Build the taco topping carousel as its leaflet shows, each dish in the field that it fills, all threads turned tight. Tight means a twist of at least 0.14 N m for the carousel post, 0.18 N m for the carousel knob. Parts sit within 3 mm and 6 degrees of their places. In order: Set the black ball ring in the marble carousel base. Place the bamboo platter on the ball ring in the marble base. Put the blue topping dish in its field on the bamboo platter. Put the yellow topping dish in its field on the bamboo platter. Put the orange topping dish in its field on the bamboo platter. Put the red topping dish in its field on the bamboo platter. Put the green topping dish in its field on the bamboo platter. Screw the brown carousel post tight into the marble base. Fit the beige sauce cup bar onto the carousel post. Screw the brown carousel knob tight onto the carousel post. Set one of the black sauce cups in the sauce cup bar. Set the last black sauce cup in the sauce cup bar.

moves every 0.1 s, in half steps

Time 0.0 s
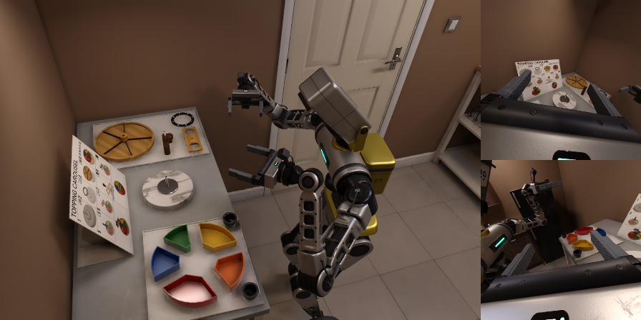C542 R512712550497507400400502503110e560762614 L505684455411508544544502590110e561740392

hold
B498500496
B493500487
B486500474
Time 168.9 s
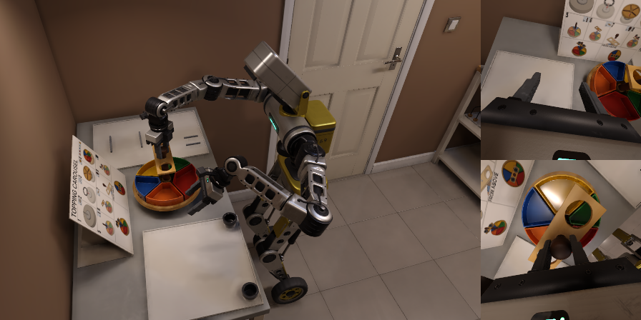C542 R434742523500600500554501584034e477701580 L464738458430570487482500598076e562717428

R498500504500610500500
R498500504500610500500
R498500504500610500500
R498500504500612500500
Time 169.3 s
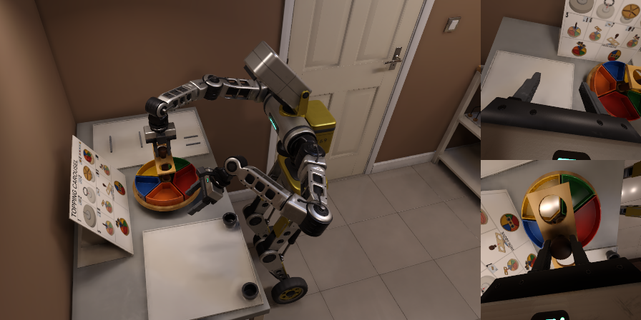C542 R434742523500600500598501517034e477700580 L464738458430570487482500598076e562717428

R498500504500608500500
R497500502500572500500
R497500502502530499500
hold
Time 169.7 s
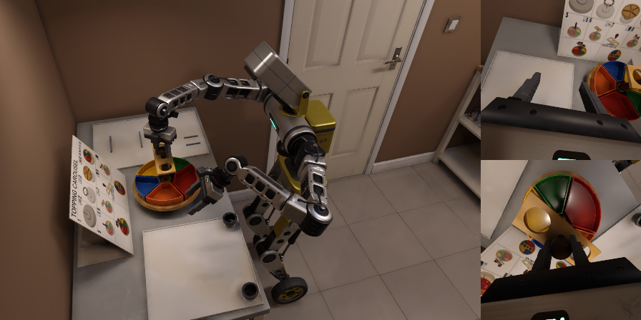C542 R434742523500600500594500465034e477700579 L464738458430570487482500598076e562717428

R498500504500502500500
hold
hold
R500500500500500500500
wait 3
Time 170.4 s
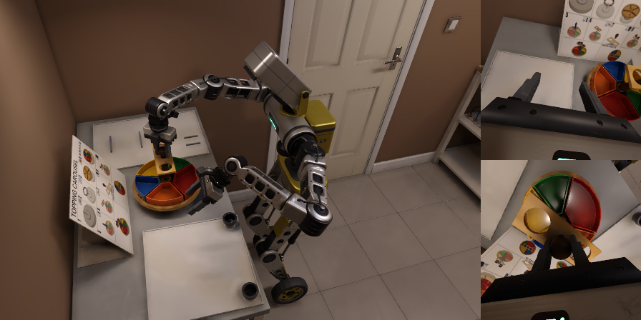C542 R434742523500600500594500465034e477700579 L464738458430570487482500598076e562717428

R498500501500500500510
R498500501500500500509
hold
R500500500500472500500
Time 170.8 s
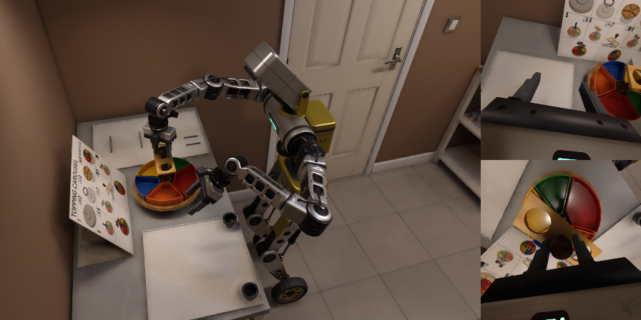C542 R434742523499600500594501465044e477700579 L464738458430570487482500598076e562717428

R500500500500428500500
R500500503500400500500
R498502501500392500500
R500502500500392500500
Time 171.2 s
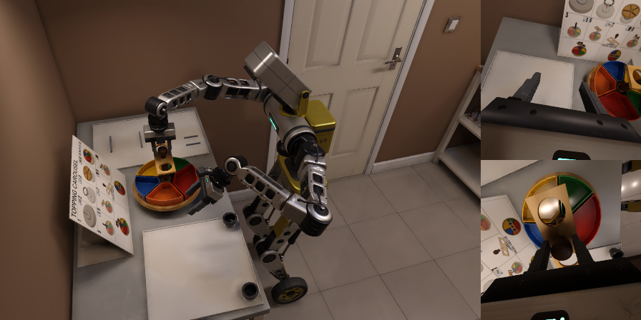C542 R433742523500600500595500531043e477700580 L464738458430570487482500598076e562717428

R502500499501392502500
R500498500501392502500
R500500500500392500500
R500502500500392500500
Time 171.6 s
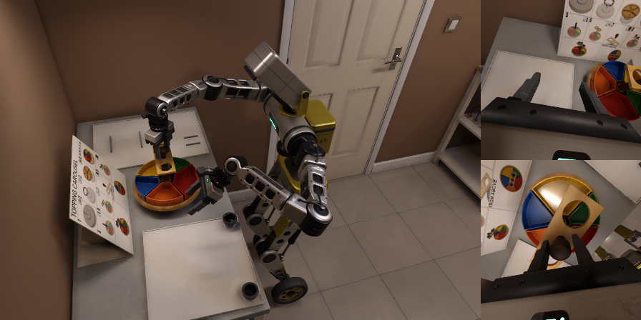C542 R434742523500600500542500591043e477701580 L464738458430570487482500598076e562717428

R500500500500392500500
R500498500500392500500
R500500500500392500500
R500500500500392500500
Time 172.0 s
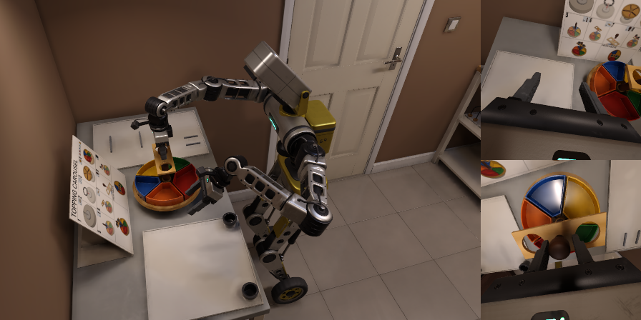C542 R434742523500600500461500592043e476702580 L464738458430570487482500598076e562717428

R500500500500392500500
R500500500501392502500
R499500498500392500500
R499500498500392500500
